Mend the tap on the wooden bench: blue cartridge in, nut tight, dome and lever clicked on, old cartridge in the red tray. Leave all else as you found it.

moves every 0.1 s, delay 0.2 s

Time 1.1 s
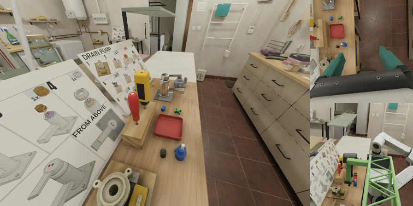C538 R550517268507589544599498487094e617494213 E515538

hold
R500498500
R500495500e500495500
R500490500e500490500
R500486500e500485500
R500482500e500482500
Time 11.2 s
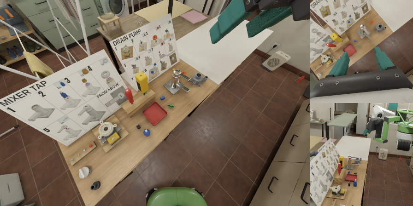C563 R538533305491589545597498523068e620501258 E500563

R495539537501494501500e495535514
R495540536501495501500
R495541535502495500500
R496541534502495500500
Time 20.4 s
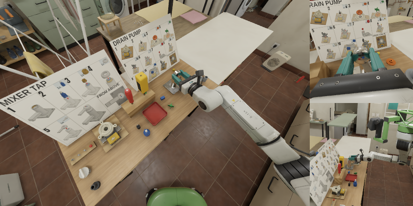C563 R530611351453521586587492549043e607591234 E500563

R501494498500499500490
R502491497
R502489495499500500500
R503490494495501498500
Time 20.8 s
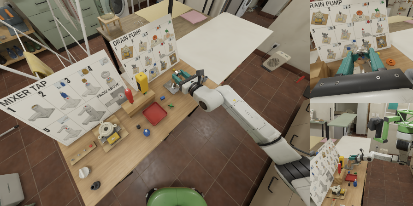C563 R530610350453521586586491550043e608590234 E500563

R504493493490502496500e498503497
R506495491485503494500e498501500
R506496488483503493500e502495507
R506497487482503493500
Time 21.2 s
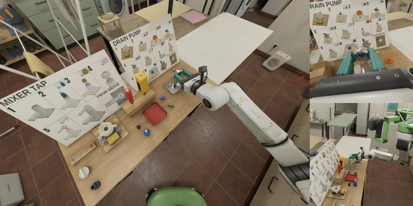C563 R532606348455529584587493549043e609590233 E500563

R507500486482503493500
R507502485482503493500
R507503485482503493500
R507505484482503492500
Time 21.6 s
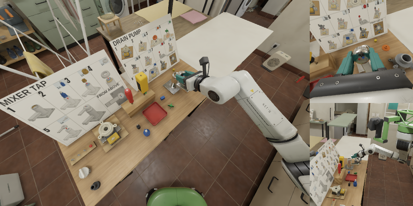C563 R535605342463554575588496547043e611587237 E500563

R507508483482503492500
R507510483482503493500
R507511484482503493500
R507513484482503493500
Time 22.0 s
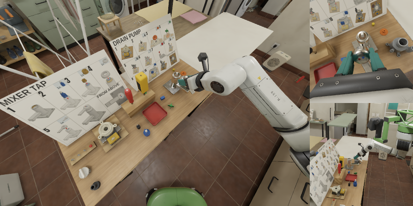C563 R538608335473576559590499543043e613579245 E500563

R507515484482503493500
R507517484482503493500
R506519484482503492500
R506521485482504492500
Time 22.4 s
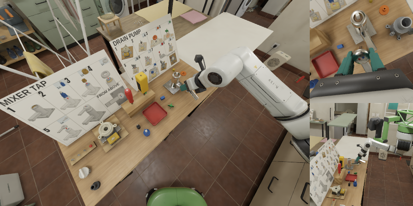C563 R541614328484591537592501539043e612574253 E500563

R505524486482504493500
R505529488484503494500
R504534489487502495500
R503536492493501497500
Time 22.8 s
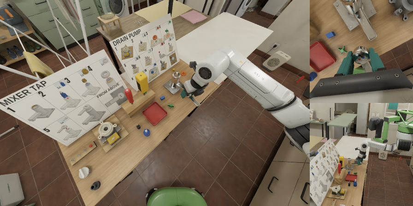C563 R543623322495599512594500534043e608571260 E500563

R501534496
R501524499
R500514500
R500508500
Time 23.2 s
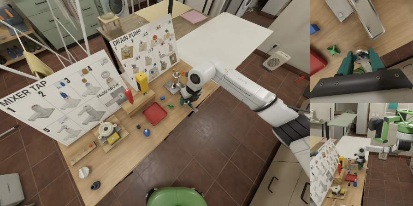C563 R545638319500600500595500532043e603575261 E500563

R500505500
R500502500
Re498504498
hold
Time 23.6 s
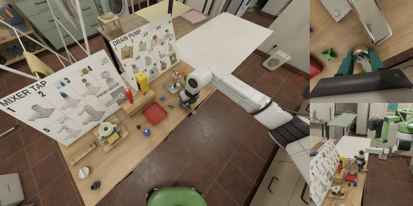C563 R545643319500600500595500532043e603577260 E500563

hold
R500500499500500500525
hold
hold
hold
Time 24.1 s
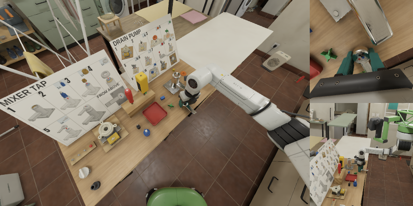C563 R545643318500600500595500532043e602578259 E500563

hold
hold
hold
hold
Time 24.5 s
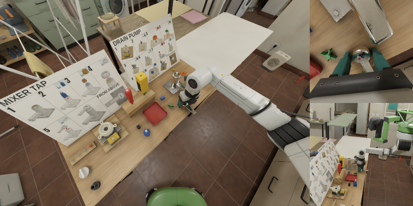C563 R545643318500600500595500532062e602578259 E500563

R500498500
R500490500
R500479501
R498466506504502501500
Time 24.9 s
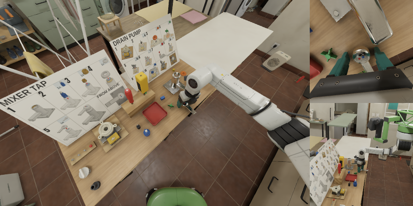C563 R545643318500600500595500532068e602578259 E500563

R496456513509504503500
R492453522512505504500
R488455533513505504500
R484462542514505504500
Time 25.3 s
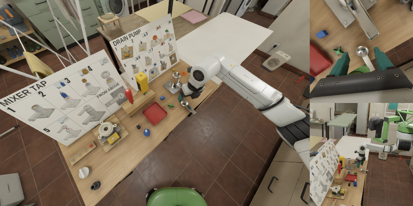C563 R543627322498600509596500529068e605573261 E500563

R482469548515506503500e486490519
R482478551516506503500
R482485550517507503500
R487495539517507503500
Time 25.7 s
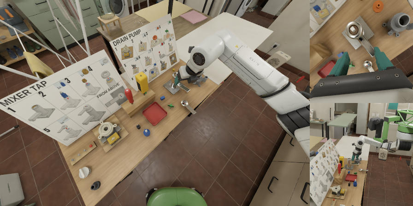C563 R536612341494595530598500520068e602567268 E500563

R491504526515506503500
R496513513510503501500
R499519504
R501519500501500500500
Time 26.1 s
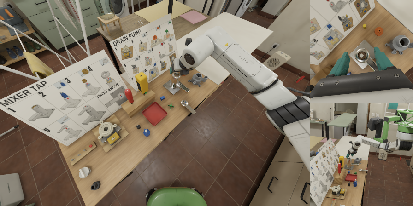C563 R531611356494586550599500511068e597568272 E500563

R501514499
R500507499
hold
hold
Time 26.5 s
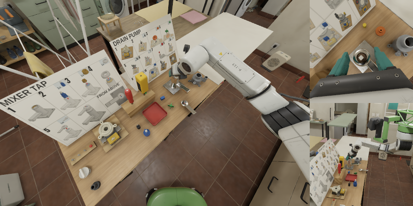C563 R531618356494585552599500511068e596572270 E500563

R500500500500500500460
R500500500500500500460
R500500500500500500460
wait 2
R500499500500500500460
R500499499500500500460
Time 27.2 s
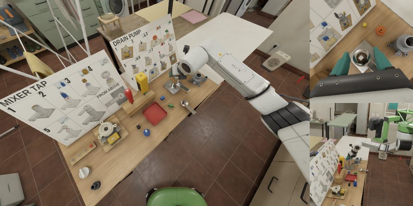C563 R531618356494585552599500511060e596572270 E500563

R500499500500500500490
R500499500500500500490
R500496500500500500490
R501491500
R501485499
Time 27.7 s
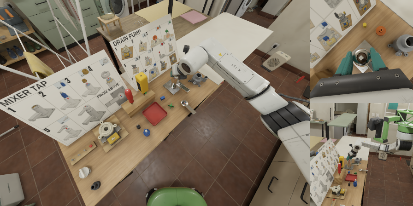C563 R531618356494585552599500511047e596572270 E500563

R500485499
R499483500
R501481499
R510485493500497500500
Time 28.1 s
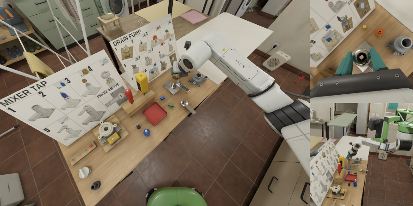C563 R531612356494585552599500511047e597570270 E500563

R520491486500495500500
R531499479500494500500
R538508474500494500500
R541516472500495500500
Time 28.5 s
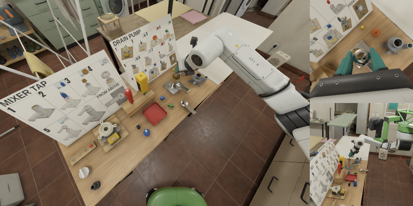C563 R537607352492585552599500516047e602568268 E500563

R540521473499495500500
R538527475499495500500
R535533477500496500500
R528539480500496500500
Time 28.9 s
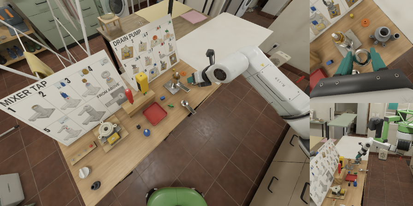C563 R555614340488585551597500524047e614573250 E500563

R522542484499496500500e502518469
R514539491499496500500
R507533495500497500500
R502523498
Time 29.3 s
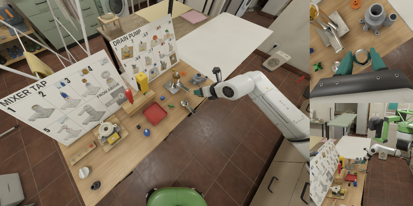C563 R566631333485585550595500530047e618579234 E500563

R500514499
R500508500
R500506500
R500503500
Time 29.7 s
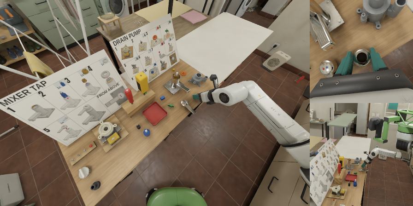C563 R567640332484585550595500532047e617583231 E500563

hold
hold
R500500500500500500513
hold
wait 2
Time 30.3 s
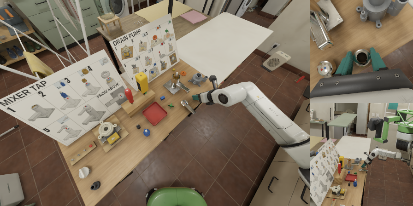C563 R567641332484585550595500532047e616584230 E500563

hold
hold
R500496500
R500489500
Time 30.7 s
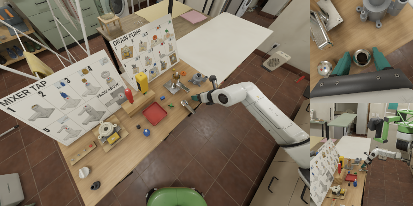C563 R567641332484585550595500532060e616584231 E500563

R500479504497508500500
R500469510493523499500
R498464520489533498500
R494465530488535499500
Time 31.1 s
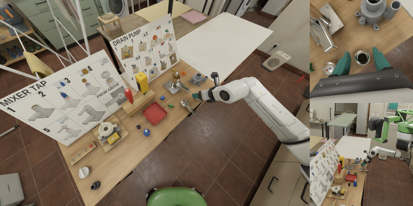C563 R567635333488587548597501523060e617582232 E500563

R487468535489535501500
R479471535489535502500
R470474530489535503500
R461478523490535505500
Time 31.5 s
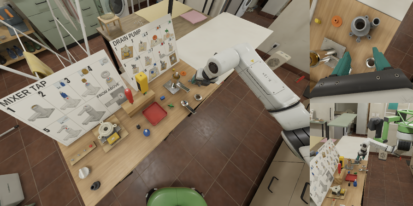C563 R563621346509594533596501472060e608575256 E500563

R454482514491537507500e455475543
R449486506492539509500
R453492501493541510500
R462500497494541512500
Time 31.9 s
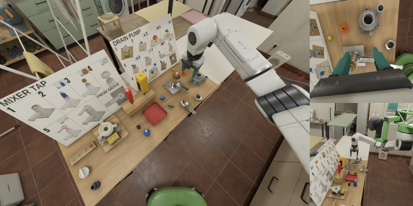C563 R546612355512599512567500426060e589565279 E500563

R477508497496532510500
R490516498498516505500
R498519499
R500516500
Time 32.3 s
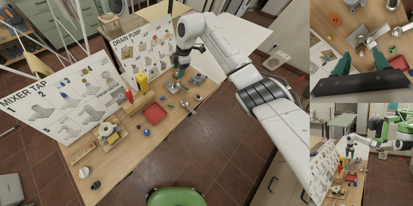C563 R532614354501600500522500402060e576565284 E500563

R501510500
hold
hold
hold
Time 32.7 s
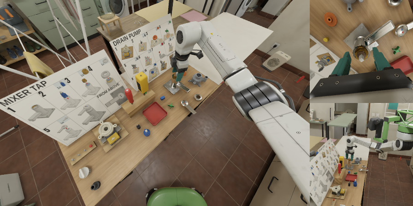C563 R532620354500600500521500402060e575568283 E500563

R500500500
R500500500500500500460
R500500500500500500460
R500499500500500500460
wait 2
R500500499500500500460
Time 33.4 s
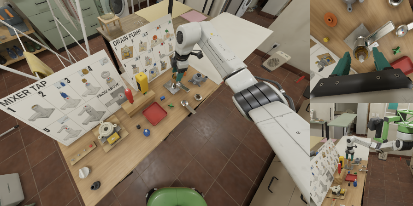C563 R532620354500600500521500402059e575568283 E500563

R500500499500500500460
R500500500500500500463
hold
hold
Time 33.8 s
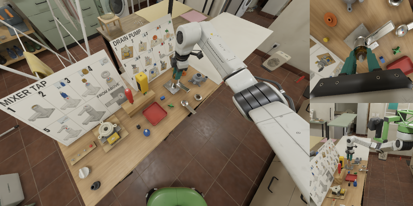C563 R532620354500600500521500402030e575568283 E500563

R500499500500497500500
R500499500500478500500
R500499500500458500500
R500499500500448500500
R500499500500447500500
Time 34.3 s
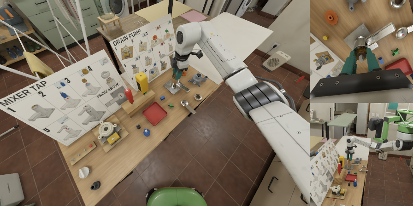C563 R532620354500600500534500406030e575567283 E500563

R500499500500447500500
R500499500500446500500e503495501
R500499499500446500500
R500499499500447500500
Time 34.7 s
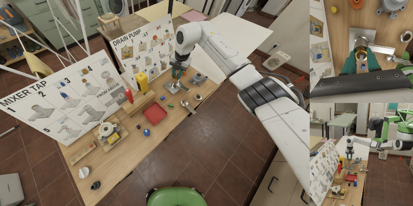C563 R532620354500600500590500457030e577564285 E500563

R500499499500447500500
R501499499500446500500
R501499500500446500500
R501499500500447500500e502496501
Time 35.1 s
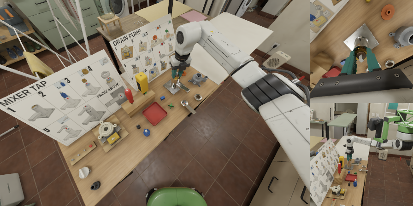C563 R532619354500600500594500534030e578561285 E500563

R501499500500447500500
R501499500500447500500
R501499500500446500500
R501499500500446500500
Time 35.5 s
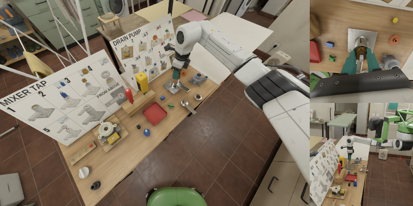C563 R532619354500600500541500591030e579558286 E500563

R501499500500447500500
R501499500500447500500
R501499500500447500500e501497500
R501499500500446500500
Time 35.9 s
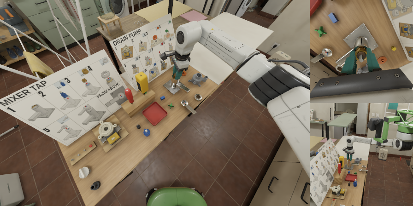C563 R531619354500600500463500593030e580555287 E500563

R501499501500446500500
R501499501500450500500
R501499501501469500500
R501499501501489500500
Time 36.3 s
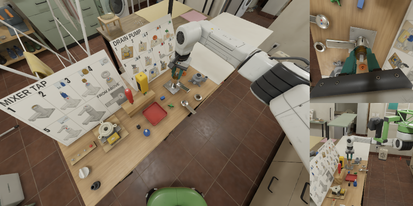C563 R532619354500600500408500539030e580553288 E500563

hold
hold
R501499501500500500511
hold
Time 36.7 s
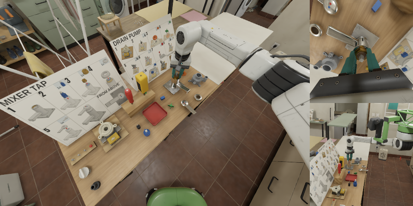C563 R532619354500600500401500512030e581552288 E500563

hold
R501499501501501500500
hold
R499500499
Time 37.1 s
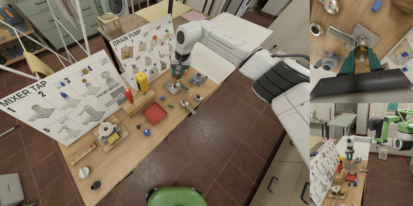C563 R532619354500600500401500511040e580552288 E500563

R499500499500512500500
R500500500500534500500
R500500500500549500500e498507499
R500500500500553500500
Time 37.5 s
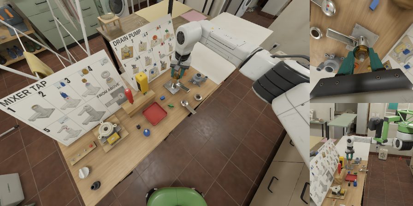C563 R532619354500600500403500525041e581553288 E500563

R499499499500554500500
R500499500500554500500
R500500500500554500500
R500500500500554500500e498508497
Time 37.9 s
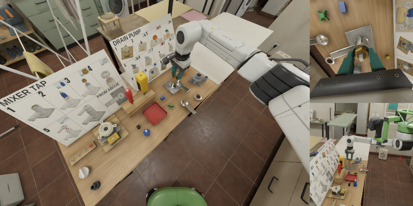C563 R532619354500600500450500587041e580555287 E500563

R500499499500554500500
R500500499500554500500
R500500500500554500500
R500500500500554500500
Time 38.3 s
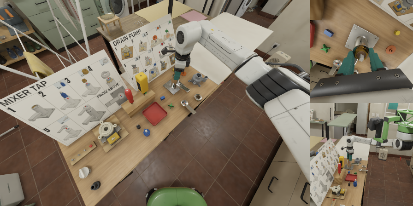C563 R532619354500600500528500596041e579558286 E500563

R500499500500554500500
R500499500500554500500e497509497
R500500500500554500500
R500500499500554499500
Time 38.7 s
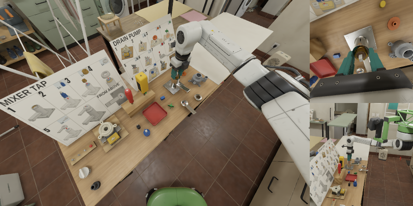C563 R532619354500600500589500546041e579559286 E500563

R500499500500554499500
R500500500500554500500
R500500500500554500500
R500499500500553500500e495510497
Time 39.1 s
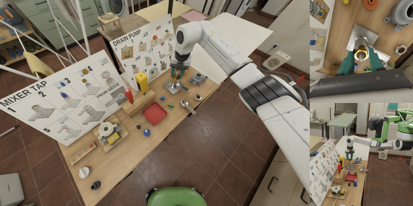C563 R532619354500600500595500468041e577563285 E500563

R500500499500553500500
R500500499500554500500
R500499500500554500500
R500500500500554499500
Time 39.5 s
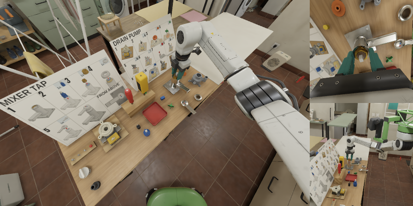C563 R532619354499600500543500410041e576567284 E500563

R500500500500554500500e498502500
R499500500500554500500
R500499500500542500500
R500500499500521500500
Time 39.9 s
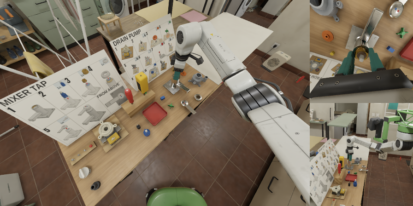C563 R532619354500600500465500406041e574569283 E500563

hold
hold
hold
R500500500500500500460
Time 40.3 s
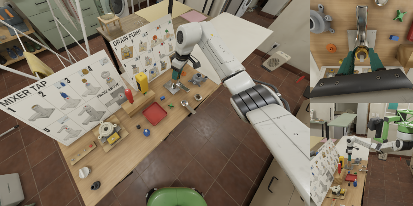C563 R532619354500600500440500420041e574570282 E500563

hold
hold
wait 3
R500499500
hold
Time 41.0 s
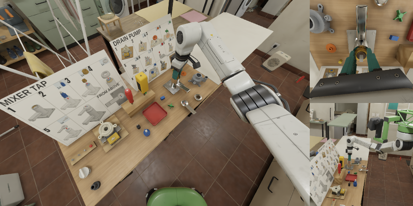C563 R532620354500600500440500420030e574570283 E500563

R500499500500488500500
R500499500500466500500
R500499500500451500500
R500499500500447500500
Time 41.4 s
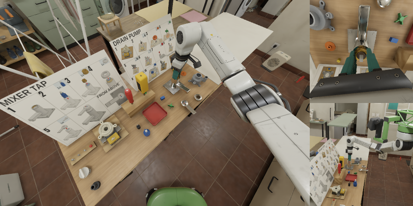C563 R532619354500600500451500413030e574570283 E500563

R500499500500446500500
R500499500500446500500
R500499500500446500500
R500499500500446500500
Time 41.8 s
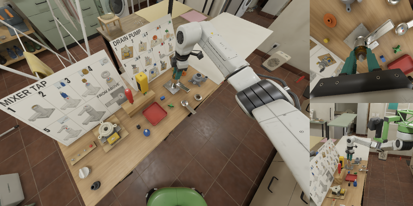C563 R532619354500600500528500404030e576566284 E500563

R500499500500446500500
R500499500500446500500e502495502
R500499500500446500500
R500499500500446500500
